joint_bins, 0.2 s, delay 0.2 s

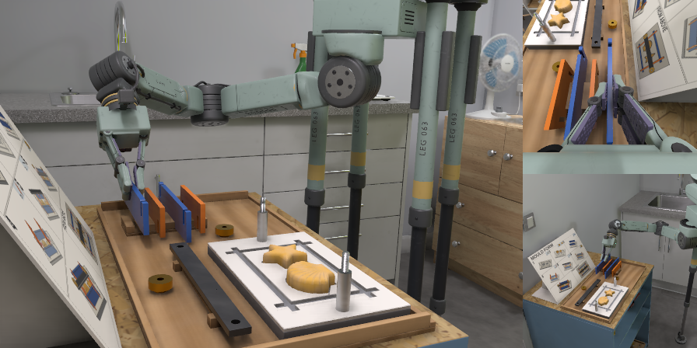R joints 86 77 -78 105 -69 69 -43, 729 -133 880, 40 62 -68, 84 -54 0, 8. Torso joints 618. Base. Camera 1311 523 1095, -80 -56 -22, -57 82 2

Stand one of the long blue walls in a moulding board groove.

116 134 129 135 125 119 148 0 128 128 128 128
